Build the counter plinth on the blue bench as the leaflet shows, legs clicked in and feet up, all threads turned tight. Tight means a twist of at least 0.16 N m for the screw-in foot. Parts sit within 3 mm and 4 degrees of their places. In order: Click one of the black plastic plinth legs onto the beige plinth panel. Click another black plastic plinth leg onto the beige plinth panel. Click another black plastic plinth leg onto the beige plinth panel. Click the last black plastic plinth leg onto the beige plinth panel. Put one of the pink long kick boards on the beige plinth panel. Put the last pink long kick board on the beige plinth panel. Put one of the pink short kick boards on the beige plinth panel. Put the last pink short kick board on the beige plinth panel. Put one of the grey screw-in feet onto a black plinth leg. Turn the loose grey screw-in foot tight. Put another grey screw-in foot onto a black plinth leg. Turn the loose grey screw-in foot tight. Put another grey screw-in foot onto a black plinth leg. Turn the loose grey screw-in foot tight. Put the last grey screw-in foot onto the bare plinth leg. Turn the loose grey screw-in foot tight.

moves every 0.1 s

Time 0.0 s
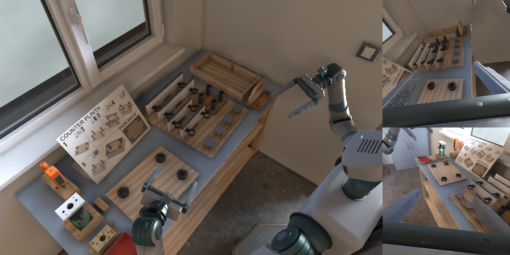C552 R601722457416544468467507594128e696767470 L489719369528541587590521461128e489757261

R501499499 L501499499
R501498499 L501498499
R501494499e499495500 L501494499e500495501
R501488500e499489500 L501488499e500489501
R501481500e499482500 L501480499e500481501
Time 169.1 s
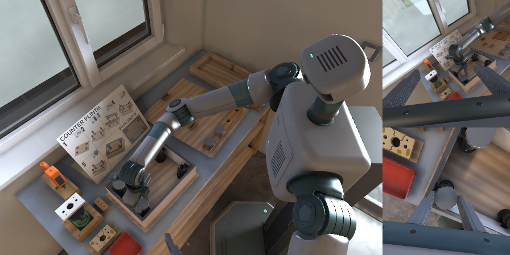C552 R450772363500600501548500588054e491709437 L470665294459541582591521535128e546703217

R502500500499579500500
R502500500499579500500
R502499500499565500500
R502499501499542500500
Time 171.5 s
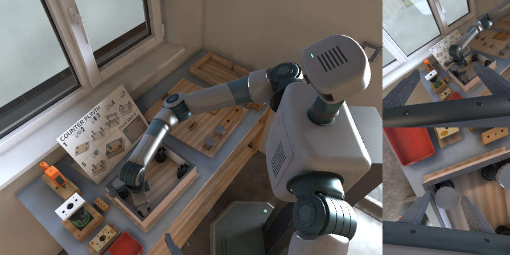C552 R450772362500600500453500588072e488703439 L470665294459541582591521535128e546703217

R501498502499420500500
R501499501500420500500
R501498501500420500500
R501499501500420500500
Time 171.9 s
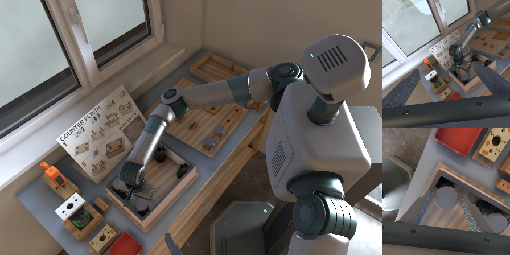C552 R450772363500600500403500522072e486697440 L470665294459541582591521535128e546703217

R501498501500421500500
R500499501500421500500
R500499501500421500500
R501499501500420500500
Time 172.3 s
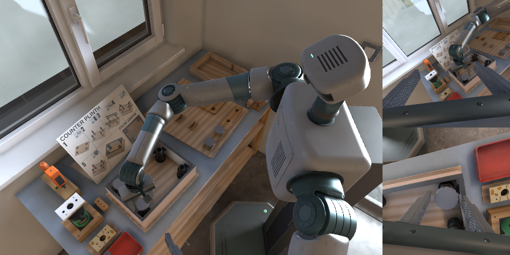C552 R450772363500600500413500450072e484691440 L470665294459541582591521535128e546703217

R501498500500420500500
R502499500500420500500
R501499500500421500479
R501499501500435500500
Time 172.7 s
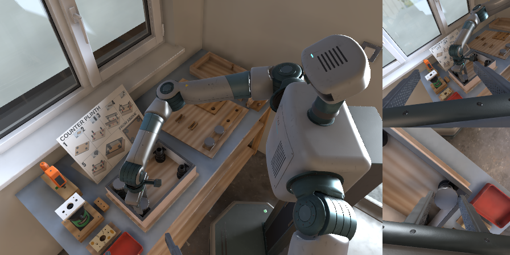C552 R450772363500600500491500400054e483687440 L470665294459541582591521535128e546703217

R501499501500458500500
hold
hold
R501499501500513500496
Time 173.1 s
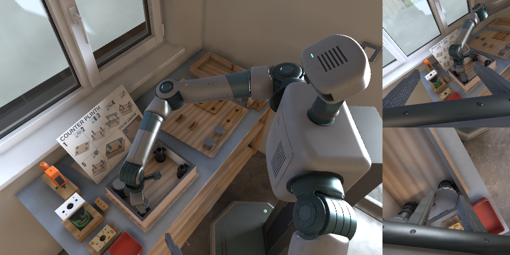C552 R450772363500600500517500401054e482685440 L470665294459541582591521535128e546703217

R501499501500538500500e503510500
R501499501500560500500
R501499501499572500500
R501499501499577500500
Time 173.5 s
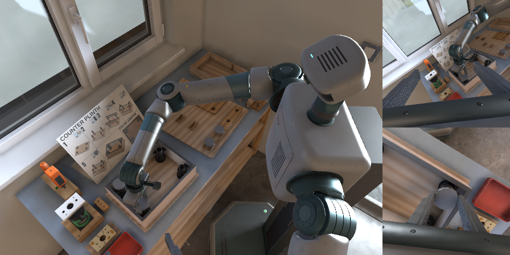C552 R450772363500600500459500409054e483688440 L470665294459541582591521535128e546703217

R501499501499579500500
R501499501500580500500
R501499501500580500500
R502499501500580500500
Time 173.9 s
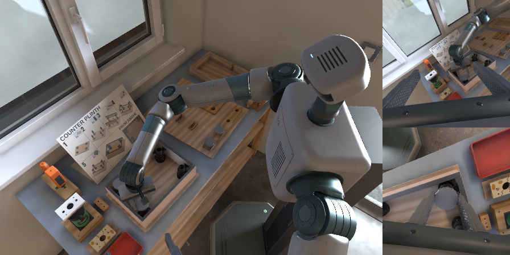C552 R450772363500600500404500471054e484693440 L470665294459541582591521535128e546703217

R502499501499580500500
R502499501499580500500
R502499501499580500500
R502499501500579500500e508521495
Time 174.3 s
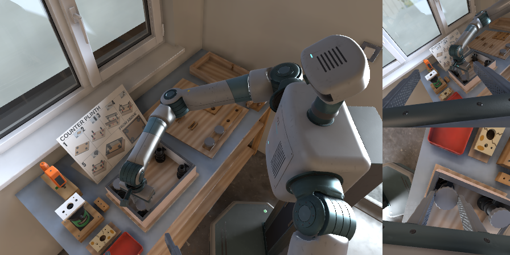C552 R450772363500600500416500554054e486697440 L470665294459541582591521535128e546703217

R502499501500579500500
R502500501500579500500
R502500501499580500500
R502500500499580500500
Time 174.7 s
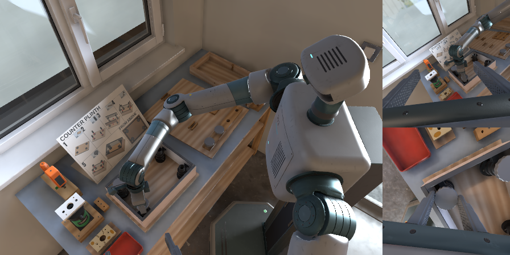C552 R450772363500600500485500599054e489704439 L470665294459541582591521535128e546703217

R502500500499580500500
R502500500499580500500
R502500500499580500500
R502500500499580500500
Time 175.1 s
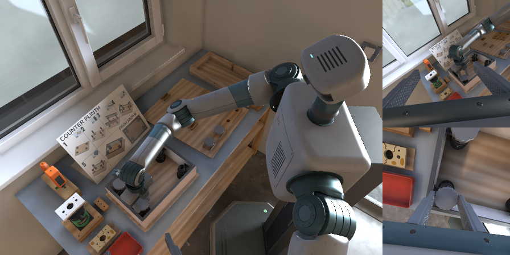C552 R450773363500600500565500576054e492710437 L470665294459541582591521535128e546703217

R502500500499579500500
R502500500499565500500
R502499500499542500500
hold
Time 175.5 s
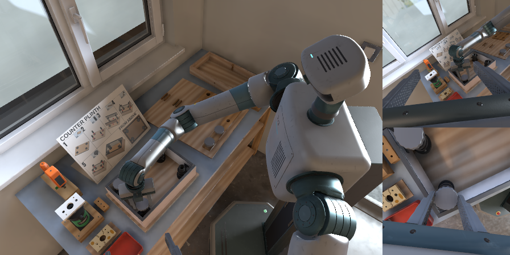C552 R450773363500600500598500521054e495716434 L470665294459541582591521535128e546703217

hold
hold
hold
R501499500499500500518
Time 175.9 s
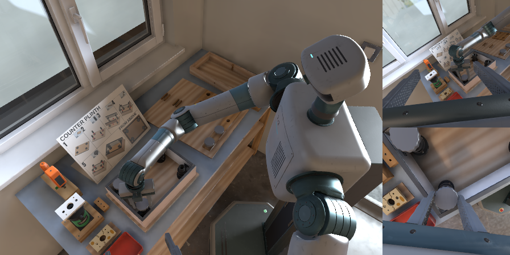C552 R450773363500600500599500517060e496717434 L470665294459541582591521535128e546703217

hold
hold
R501499501500485500500
R501499501500462500500e495491502
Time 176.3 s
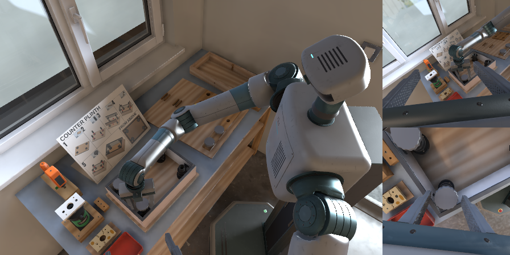C552 R450773362500600500597500523072e496717434 L470665294459541582591521535128e546703217

R501499501500441500500
R501499501500428500500
R502499501500424501500
R501499501500422501500
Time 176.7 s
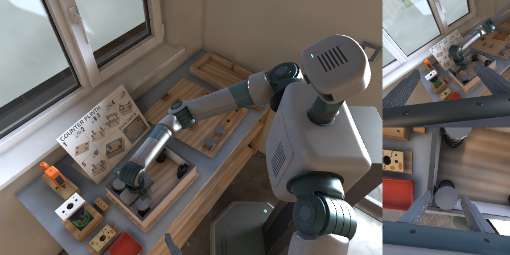C552 R450773362500600500556500583072e493712436 L470665294459541582591521535128e546703217

R502499501500422500500
R501499501500421500500
R501498502500421500500
R501499502500421500500
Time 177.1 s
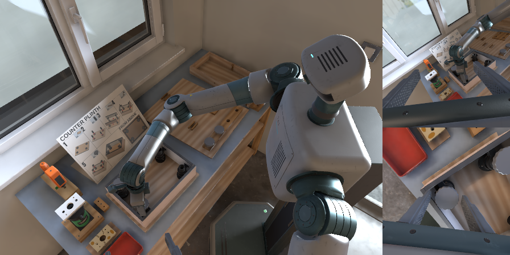C552 R450773362499600500475500597072e489704438 L470665294459541582591521535128e546703217

R501499502500422500500
R501499501500422500500
R501499501500422499500
R501498501500421500500
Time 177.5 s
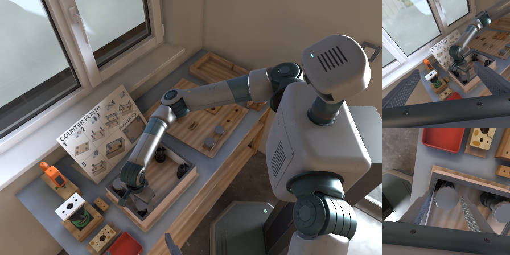C552 R450773363500600500411500546072e486698440 L470665294459541582591521535128e546703217

R501498501500421500500
R501498501500421500500e495487499
R500499501500422500500
R501499501500422500500
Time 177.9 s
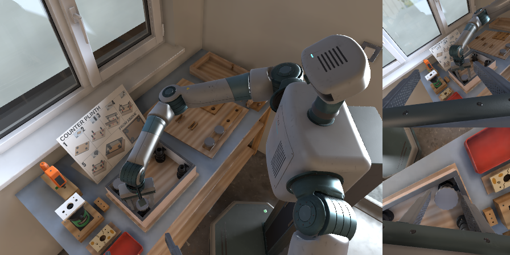C552 R450773363499600500407499464072e485693440 L470665294459541582591521535128e546703217

R501499501500422500500
R501498501500421500500
R501499501500421500500
R501499500500421500500
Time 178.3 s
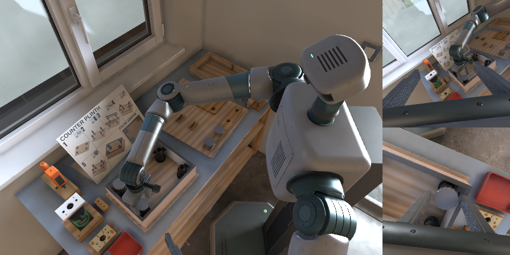C552 R450773363500600500466499406072e483689440 L470665294459541582591521535128e546703217

R501499500500422500500
R501499500500422500500
R501499501500422500500
R501499501500421501500
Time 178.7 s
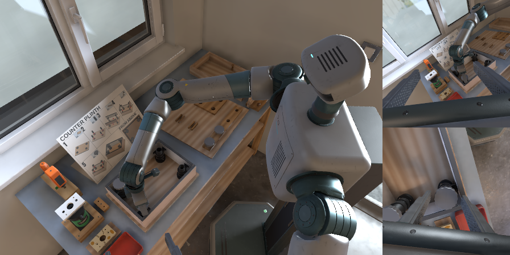C552 R450773362500600499547499412072e482685439 L470665294459541582591521535128e546703217

R501499501500436501500
R501498501500458501500
hold
hold
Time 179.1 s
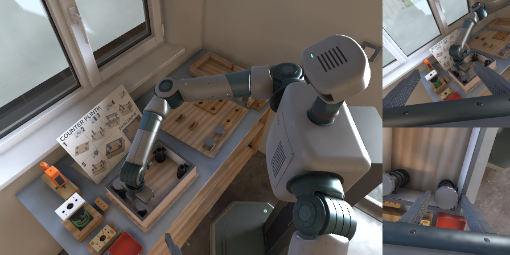C552 R450773362500600499582500442072e481683439 L470665294459541582591521535128e546703217

hold
hold
R501499501500500500479
hold
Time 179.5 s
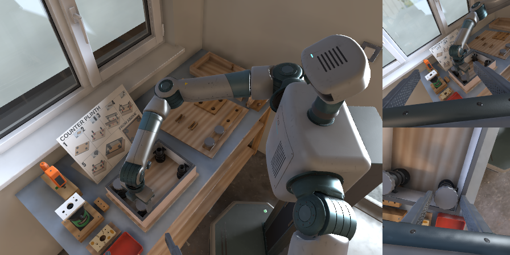C552 R450773362500600499582500443054e481683439 L470665294459541582591521535128e546703217

hold
hold
R501500501500501500500
R501500501500515500495
R501500501500538500500
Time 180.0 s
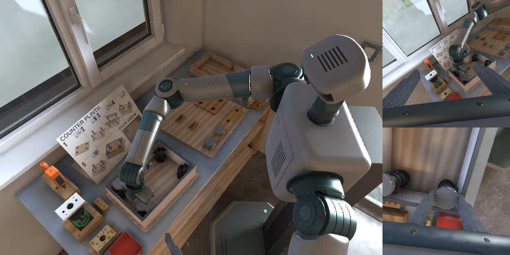C552 R450773362500600499578500438054e481683439 L470665294459541582591521535128e546703217

R501500501500559500500
R501500501500572500500
R501500501500577499500
R501500501500578499500
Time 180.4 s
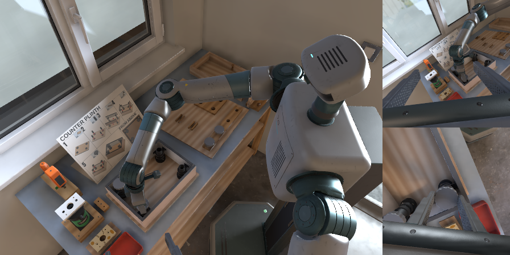C552 R450773363500600500526500403054e482685439 L470665294459541582591521535128e546703217

R502500501499579500500
R502500501499578500500e505517500
R502500501499579500500
R502500501499579499500
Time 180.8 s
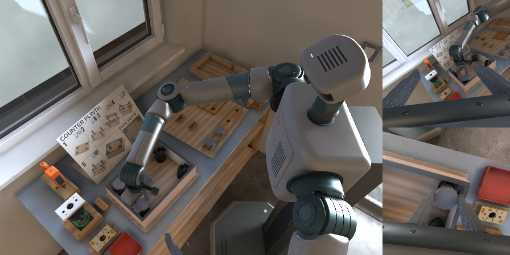C552 R450773363500600500436500423054e483689440 L470665294459541582591521535128e546703217

R502500501499579500500
R502500501499579500500
R502500500499579500500
R501500500499579500500
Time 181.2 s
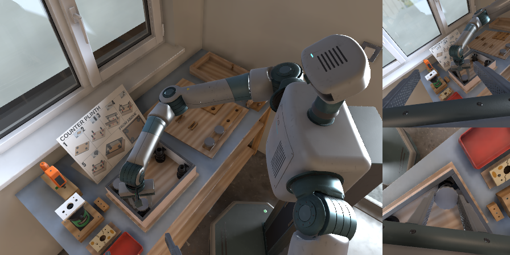C552 R450773363500600500400500497054e485694440 L470665294459541582591521535128e546703217

R501500500499579500500
R501500500499579500500
R501500500499579500500
R501500500499579500500
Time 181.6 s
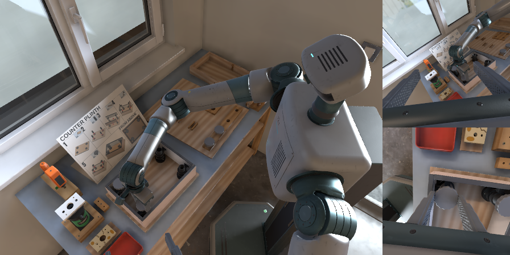C552 R450773363500600500431500573054e487699440 L470665294459541582591521535128e546703217

R501500500499578500500
R501500500499578500500e510523494
R501500500500579500500
R501500500500579500500
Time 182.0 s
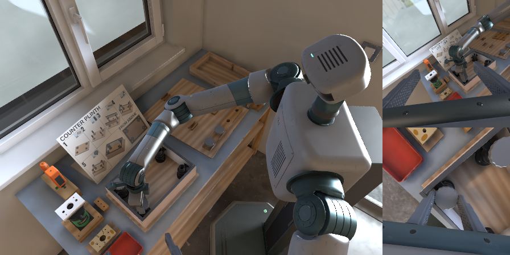C552 R450773363500600500509500600054e490705438 L470665294459541582591521535128e546703217

R501500500500574500500
R501500501500566501500
R501500501500558500500
R501500501500554500500
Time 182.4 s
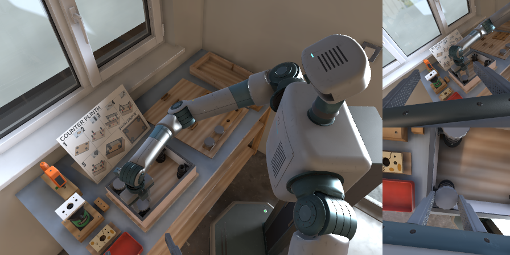C552 R450773362500600500572500570054e493711436 L470665294459541582591521535128e546703217

R501500501500543500500
hold
hold
R501500501500507500500
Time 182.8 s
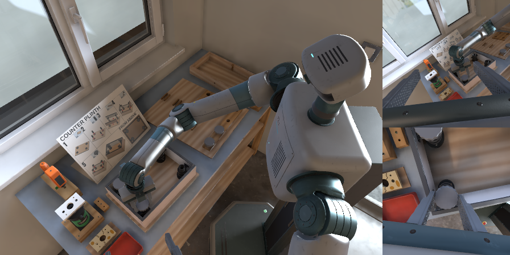C552 R450773362500600500588500548055e494714435 L470665294459541582591521535128e546703217

hold
hold
R501499501500503500524
hold
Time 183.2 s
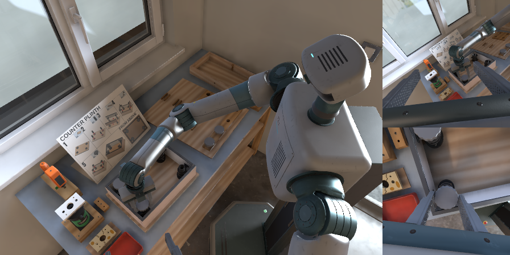C552 R450773362500600500589500546072e494714435 L470665294459541582591521535128e546703217

hold
R501499501
hold
R501493501
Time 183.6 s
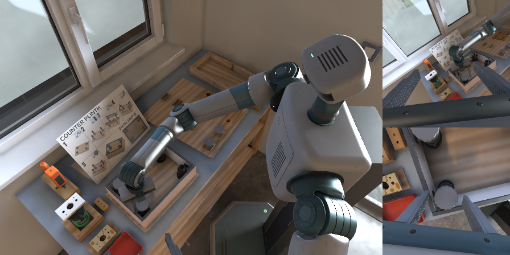C552 R450774362500600500589500545078e494714435 L470665294459541582591521535128e546703217

R501484501500498500500
R503474513500495500500
R507469532500492500500e493480536
R513473556500487500500e498481559
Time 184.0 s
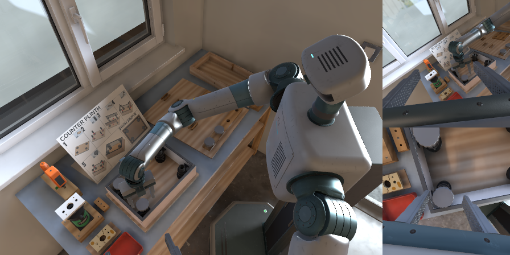C552 R451766367500600500587500550078e493712439 L470666294459541582591521535128e546703217

R518482574499481500500e507484576
R523491585500474499500
R526497589500470499500
R530499589500467499500
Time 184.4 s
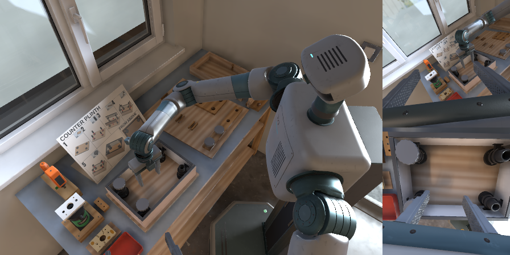C552 R457763392499600500571501571078e497707463 L470665294459541582591521535128e546703217

R533500589500466499500
R537500587500465499500
R541500586500465499500
R547500582500465499500
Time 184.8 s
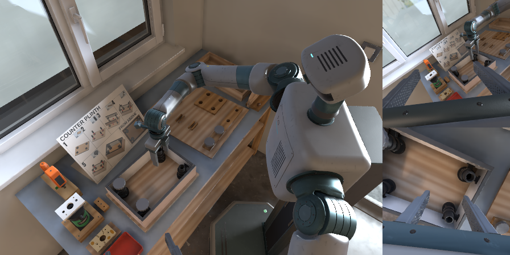C552 R468763419500600499540501592078e510703489 L470665294459541582591521535128e546704217

R552499579501466500500
R558499575501466500500
R562499571500466500500
R567499566500466499500
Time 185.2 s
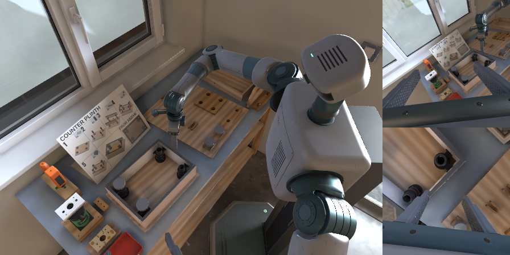C552 R485763442499600500504500600078e529696511 L470665294459541582591521535128e546704217

R571500561500466499500
R575501556500466499500
R578504552500465499500
R578512548500466499500
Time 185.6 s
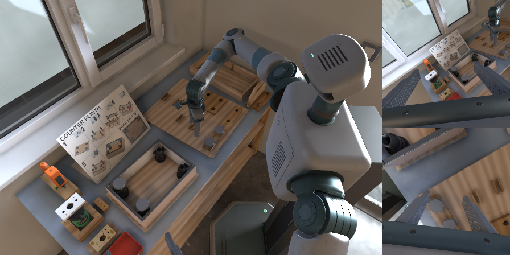C552 R508764460500600499467500595078e554684527 L470665294459541582591521535128e546704217

R577523544500467499500
R573534539500472500500
R568540534500478500500
R558538528500485500500
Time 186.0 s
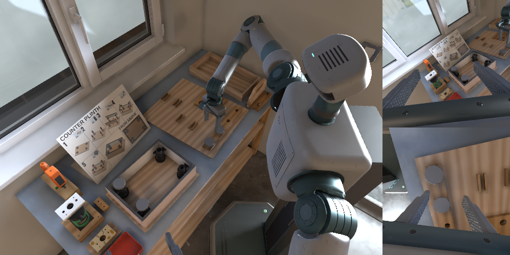C552 R530775472500600500441500581078e575673534 L470665294459541582591521535128e546704217

R545530521
R530520513
hold
R507504503
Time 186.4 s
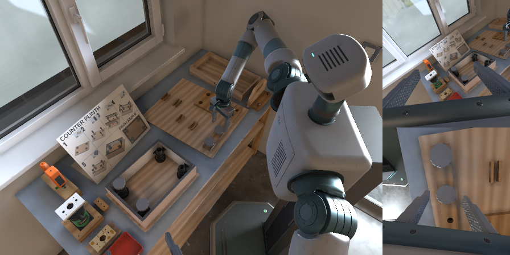C552 R539781476500600499437500578078e581668535 L470665294459541582591521535128e546704217

hold
hold
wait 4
R500500499
hold
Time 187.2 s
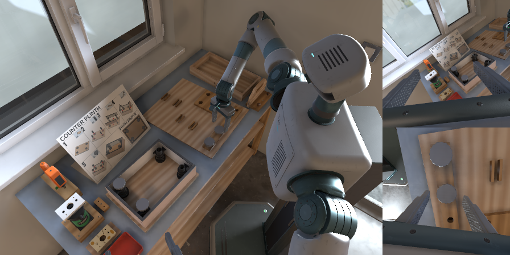C552 R540782476500600499437500578078e582668535 L470665294459541582591521535128e546704217

hold
hold
R501500500
R502505500500499500500
R502511500
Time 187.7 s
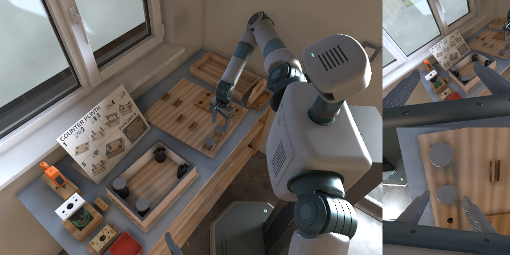C552 R540782476500600500437500578078e581669535 L470665294459541582591521535128e546704217

R502518501
R501522501
R501521500
R501517500
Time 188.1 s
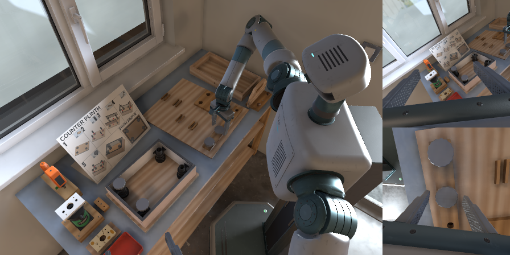C552 R540788477500600499437501577078e580672534 L470665294459541582591521535128e546704217

R501510500501500500500
hold
hold
hold
hold
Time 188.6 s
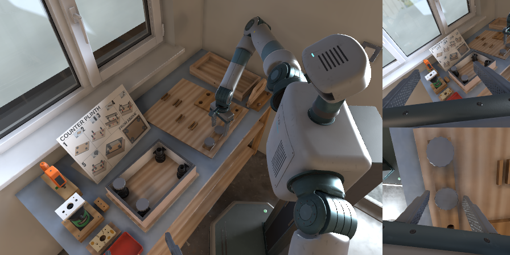C552 R540791477500600500437500577078e579674534 L470665294459541582591521535128e546704217

R501499500500500500460
R501499500500500500460
R501499500500500500460
R501499500500500500490
R501499500500500500490
R501499500500500500490
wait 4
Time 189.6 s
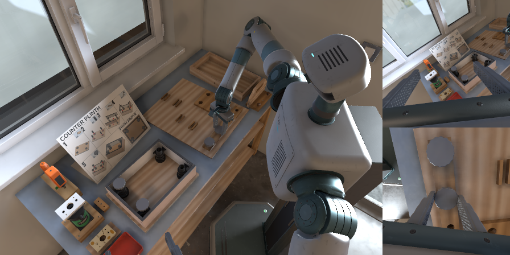C552 R540791477501600500437500577054e579674534 L470665294459541582591521535128e546704217

R501493500
R500484500
R499469500500498500500
R497456501500495500500
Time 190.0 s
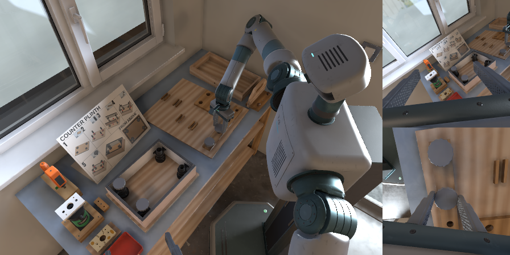C552 R540785477500600500436500577054e580672534 L470665295459541582591521535128e546704217

R489448505500485500500
R480446509500475500500
R471453512500466500500
R466462513500461500500
